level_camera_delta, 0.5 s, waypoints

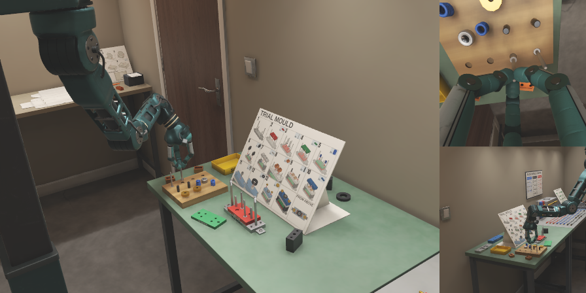R -188 647 1360, 0 100 0, -99 0 15, 1, tips 0 -7 152, 9 5 152, -8 4 152. Base. Camera 746, -3 39 92, 100 7 0

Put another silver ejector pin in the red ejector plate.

R502490498500500500499t500509495i487492492m513493492
